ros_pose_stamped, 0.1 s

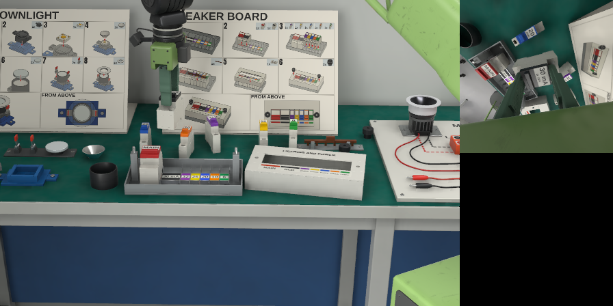R 1033 164 126, 0 0 -100, 77 -63 0, 44. Base. Camera -426 755 744, 81 -41 -43, -45 -89 0
pose: {position: {x: 1.0333, y: 0.1639, z: 0.1265}, orientation: {x: -0.903, y: -0.429, z: -0.003, w: 0.001}}
gripper: {position: 0.0445}
base: {forward: 0.0000, left: 0.0000, turn_left: 0.000}

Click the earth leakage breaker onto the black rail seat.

pose: {position: {x: 0.9886, y: 0.1825, z: 0.1465}, orientation: {x: -0.888, y: -0.460, z: -0.003, w: 0.001}}
gripper: {position: 0.0333}
base: {forward: -0.0001, left: -0.0001, turn_left: 0.000}
